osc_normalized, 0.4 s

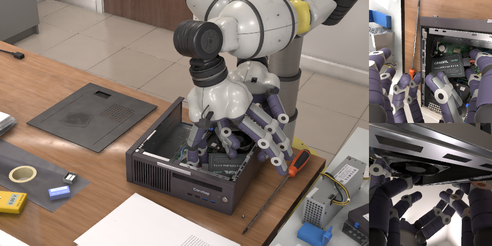R 899 367 103, 73 46 -50, -56 83 -5, 50, tips 29 -38 235, 29 38 234, -29 38 235, -29 -38 234. L 939 368 82, -14 32 -94, 24 -91 -35, 202, tips 30 115 235, 29 -115 234, -29 -115 235, -29 115 235. Camera 1924 924 930, -67 -50 -55, -61 79 2

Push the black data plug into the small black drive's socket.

[0.002, 0.000, 0.003, 0.000, 0.000, 0.000, 0.50, -0.005, 0.008, 0.001, 0.000, 0.000, 0.000, 0.000, 0.000, 0.000, 0.000, 0.000, 0.000, -0.004, 0.014, -0.009, 0.006, 0.002, 0.001, -1.00, -0.007, 0.005, -0.002, 0.000, 0.000, 0.000, 0.000, 0.000, 0.000, 0.000, 0.000, 0.000]
